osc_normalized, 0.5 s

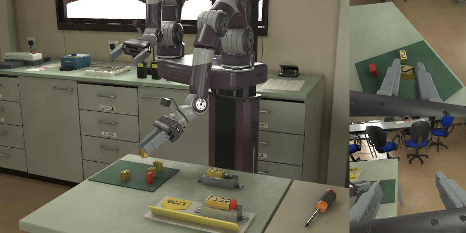R 390 -79 325, 91 30 -29, 35 -93 12, 94. L 546 224 90, 83 -20 -52, -24 -97 -2, 27. Base. Camera 1439 1325 578, -66 -71 -26, -73 68 -1

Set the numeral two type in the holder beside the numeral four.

[0.002, 0.007, 0.000, 0.000, 0.000, 0.000, -1.00, -0.230, 0.501, 0.028, 0.004, -0.212, -0.490, 0.98, 0.000, 0.000, 0.000]
